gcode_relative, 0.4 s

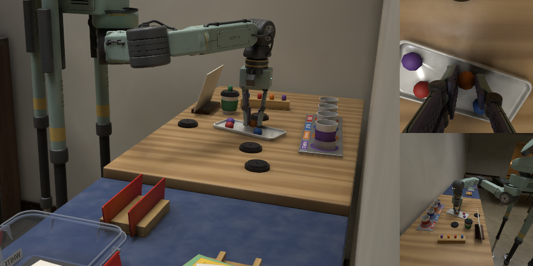R 642 22 34, 0 0 -100, 100 0 0, 23. Base. Camera 917 -1405 445, -28 91 -30, 95 30 3

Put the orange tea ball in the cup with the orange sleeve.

G91 G1 X55.9 Y-4.3 Z48.1 A0.0 B-0.1 C5.4 S16.0
